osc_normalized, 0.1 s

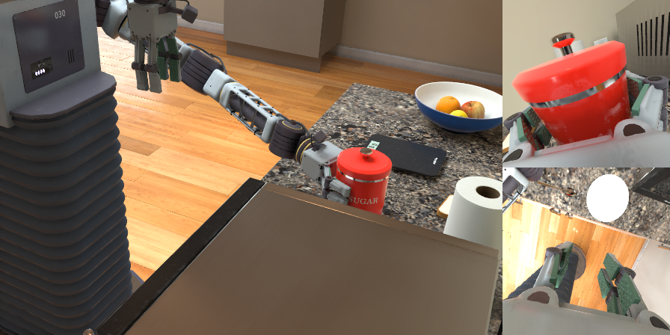R 527 -137 353, 6 0 -100, 0 -100 0, 56. L 925 21 138, 93 -36 -9, -36 -93 -2, 106. Camera 1134 -982 753, -37 78 -50, 89 45 4

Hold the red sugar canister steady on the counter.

[0.113, 0.053, -0.032, 0.002, -0.036, 0.009, 0.01, -0.110, -0.049, 0.008, 0.002, 0.002, 0.006, -0.74]
